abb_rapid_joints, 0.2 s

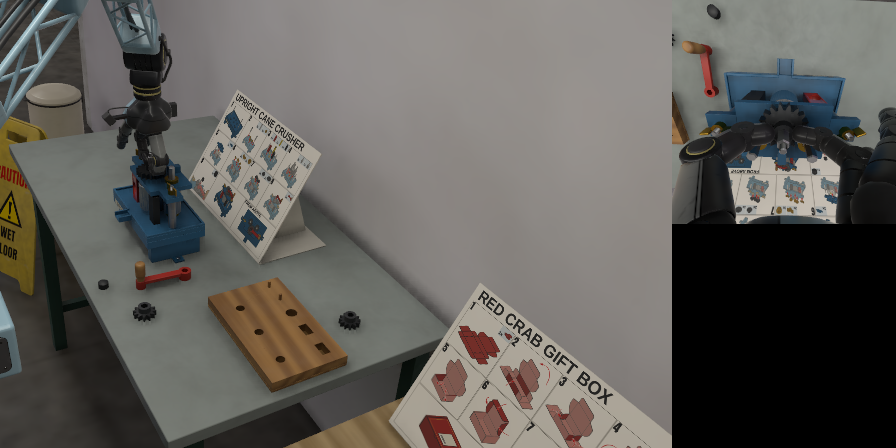R joints -34 52 18 84 -21 47 -29, 594 555 187, 0 0 -100, 1 100 0, 20, tips 0 -23 158, 30 121 160, 0 20 160, -30 118 162. Torso joints 596. Base. Camera 86 -879 973, 51 69 -52, 83 -54 10
MoveAbsJ [-34.4,52.1,18.4,84.4,-20.5,46.7,-28.9], vmax, fine, tool0;
g_MoveTo 20.2;
Set_thumb [0.0,-23.5,157.8];
Set_index [30.3,120.9,159.5];
Set_middle [0.0,20.0,160.0];
Set_ring [-30.3,117.7,161.9];
Set_torso [595.7];
Set_base [0.0,0.0,0.0];

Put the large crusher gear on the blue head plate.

MoveAbsJ [-34.3,52.1,18.4,84.5,-20.5,46.7,-28.9], vmax, fine, tool0;
g_MoveTo 19.9;
Set_thumb [0.0,-23.0,157.5];
Set_index [30.3,121.0,160.6];
Set_middle [0.0,19.9,159.5];
Set_ring [-30.3,117.1,161.9];
Set_base [0.1,0.0,0.0];
